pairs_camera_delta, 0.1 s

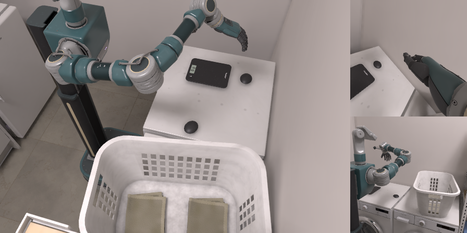R 211 -288 1190, 7 56 82, 100 -9 -2, 7, tips 63 91 85, 30 114 118, 6 113 128, -18 108 122, -41 95 104. Camera 1194, 0 -57 -82

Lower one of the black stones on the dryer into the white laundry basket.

position x=+27 y=-2 z=+47 rotation rx=+0.5 ry=-0.6 rz=-4.4 grip=+7 thumb thumb_x=+5 thumb_y=-4 thumb_z=+2 index index_x=+0 index_y=-1 index_z=+0 middle middle_x=+0 middle_y=+7 middle_z=-3 ring ring_x=-1 ring_y=+5 ring_z=-2 little little_x=-1 little_y=+1 little_z=+0
